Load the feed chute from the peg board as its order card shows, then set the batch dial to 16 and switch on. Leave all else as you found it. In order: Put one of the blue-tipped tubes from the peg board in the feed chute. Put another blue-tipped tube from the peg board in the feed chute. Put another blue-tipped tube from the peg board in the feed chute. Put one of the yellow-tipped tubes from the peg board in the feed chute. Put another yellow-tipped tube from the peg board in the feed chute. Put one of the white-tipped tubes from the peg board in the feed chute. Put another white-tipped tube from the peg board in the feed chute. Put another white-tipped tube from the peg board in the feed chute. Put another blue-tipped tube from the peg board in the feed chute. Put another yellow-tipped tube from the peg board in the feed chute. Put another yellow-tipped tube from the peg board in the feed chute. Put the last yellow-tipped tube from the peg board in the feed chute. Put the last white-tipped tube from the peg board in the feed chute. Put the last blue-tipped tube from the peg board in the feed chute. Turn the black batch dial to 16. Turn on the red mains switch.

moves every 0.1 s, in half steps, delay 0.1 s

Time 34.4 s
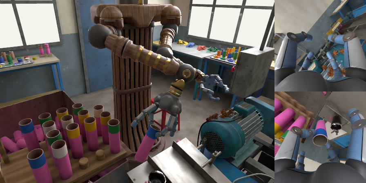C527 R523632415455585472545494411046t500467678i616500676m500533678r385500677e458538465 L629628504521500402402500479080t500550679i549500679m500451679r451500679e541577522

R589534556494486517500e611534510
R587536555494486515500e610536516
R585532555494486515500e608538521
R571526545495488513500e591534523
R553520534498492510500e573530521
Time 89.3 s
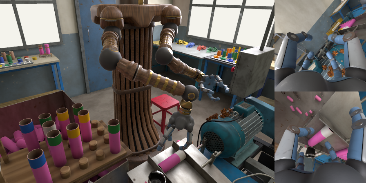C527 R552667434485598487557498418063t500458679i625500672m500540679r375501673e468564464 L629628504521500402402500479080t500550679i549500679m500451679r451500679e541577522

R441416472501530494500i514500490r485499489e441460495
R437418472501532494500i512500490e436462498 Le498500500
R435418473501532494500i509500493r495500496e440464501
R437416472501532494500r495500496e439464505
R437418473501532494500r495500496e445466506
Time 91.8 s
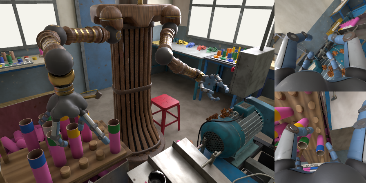C527 R438614382500600501465501406069t500456679i644500660m500545679r354500657e400541480 L629628504521500402402500479080t500550679i549500679m500451679r451500679e541577522

R405500459498510500500
R409506460498508500500
R418514465500506502500
R440520474500504502500
R463522484
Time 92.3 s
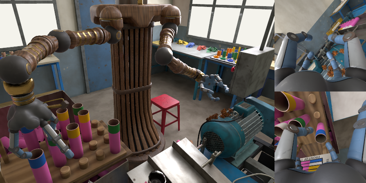C527 R414616371501600501458502409069t500456679i644500660m500545679r354500657e405546476 L629628504521500402402500479080t500550679i549500679m500451679r451500679e541577522

R483512496
hold
hold
R503498505
hold
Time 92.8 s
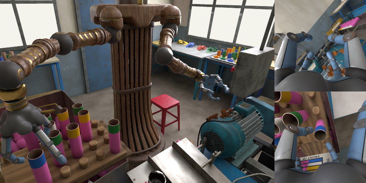C527 R410619369501600501458501409069t500456679i644500660m500545679r354500657e409549474 L629628504521500402402500479080t500550679i549500679m500451679r451500679e541577522

R503506505t500504500i502500498m500495500
R502520507
R502530507t500504500
R502532507t500504500i503500497m500495500e511516497
R503526505t500504500m500495500
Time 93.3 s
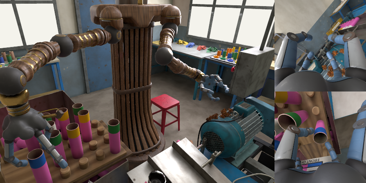C527 R410625369500600501457501409061t500460678i642500661m500540679r354500657e408551474 L629628504521500402402500479080t500550679i549500679m500451679r451500679e541577522

R503516505t500504500
R502510507t500504500m500495500
Rt500504500m500495500
Rt500504500
R503496505t500501500m500498499
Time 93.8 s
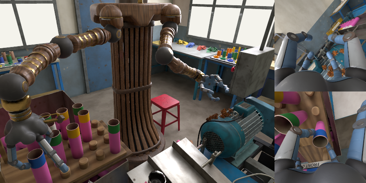C527 R410628369500600501457501409049t500465679i642500661m500534679r354500657e408553474 L629628504521500402402500479080t500550679i549500679m500451679r451500679e541576522

R503482505t500503498i502500498m500494497r503500503
R503454505t500506497i498500502m500489495r507500506
R512426509498498501500t500508496i494500505m500489495r507500506
R530410518499494506500i492500506r508500506e500450506
R554424530500490508500i492500506r508500506
